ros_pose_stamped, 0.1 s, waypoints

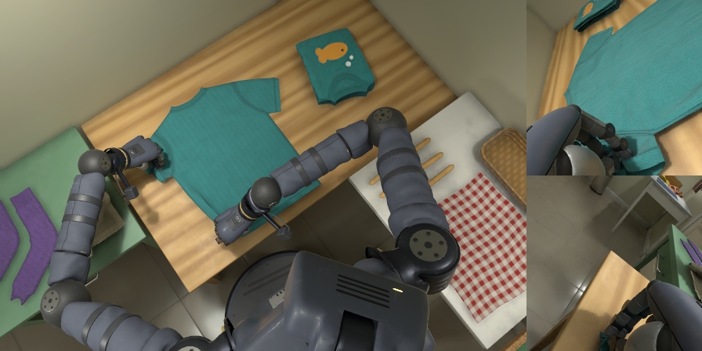R 309 71 822, 0 6 -100, -18 98 6, 0, tips 11 50 120, 17 58 125, 4 59 126, -12 51 122, -28 53 109. L 586 188 835, 0 0 -100, -30 95 0, 0, tips 17 -55 118, 29 -53 125, 4 -54 125, -12 -49 122, -27 -51 110. Base. Camera 145 68 1990, 23 -12 -96, -43 -90 0
right_pose: {position: {x: 0.3086, y: 0.0709, z: 0.8223}, orientation: {x: -0.088, y: 0.996, z: 0.028, w: 0.000}}
right_gripper: {position: 0.0000}
right_thumb: {thumb_x: 0.0110, thumb_y: 0.0495, thumb_z: 0.1200}
right_index: {index_x: 0.0175, index_y: 0.0577, index_z: 0.1254}
right_middle: {middle_x: 0.0043, middle_y: 0.0585, middle_z: 0.1261}
right_ring: {ring_x: -0.0124, ring_y: 0.0512, ring_z: 0.1220}
right_little: {little_x: -0.0280, little_y: 0.0530, little_z: 0.1093}
left_pose: {position: {x: 0.5864, y: 0.1878, z: 0.8351}, orientation: {x: 0.150, y: -0.989, z: -0.001, w: 0.000}}
left_gripper: {position: 0.0000}
left_thumb: {thumb_x: 0.0168, thumb_y: -0.0553, thumb_z: 0.1183}
left_index: {index_x: 0.0292, index_y: -0.0528, index_z: 0.1249}
left_middle: {middle_x: 0.0037, middle_y: -0.0539, middle_z: 0.1249}
left_ring: {ring_x: -0.0123, ring_y: -0.0488, ring_z: 0.1219}
left_little: {little_x: -0.0273, little_y: -0.0513, little_z: 0.1096}
base: {forward: 0.0000, left: 0.0000, turn_left: 0.000}

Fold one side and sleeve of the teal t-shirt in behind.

right_pose: {position: {x: 0.3104, y: 0.0643, z: 0.8331}, orientation: {x: -0.088, y: 0.995, z: 0.044, w: -0.001}}
right_thumb: {thumb_x: 0.0191, thumb_y: 0.0727, thumb_z: 0.1067}
right_index: {index_x: 0.0199, index_y: 0.0372, index_z: 0.1166}
right_middle: {middle_x: 0.0050, middle_y: 0.0454, middle_z: 0.1199}
right_ring: {ring_x: -0.0124, ring_y: 0.0527, ring_z: 0.1219}
right_little: {little_x: -0.0279, little_y: 0.0534, little_z: 0.1093}
left_pose: {position: {x: 0.5897, y: 0.1703, z: 0.8641}, orientation: {x: 0.156, y: -0.988, z: 0.011, w: -0.002}}
left_thumb: {thumb_x: 0.0197, thumb_y: -0.0731, thumb_z: 0.1070}
left_index: {index_x: 0.0199, index_y: -0.0372, index_z: 0.1169}
left_middle: {middle_x: 0.0045, middle_y: -0.0444, middle_z: 0.1201}
left_ring: {ring_x: -0.0124, ring_y: -0.0501, ring_z: 0.1219}
left_little: {little_x: -0.0272, little_y: -0.0513, little_z: 0.1096}
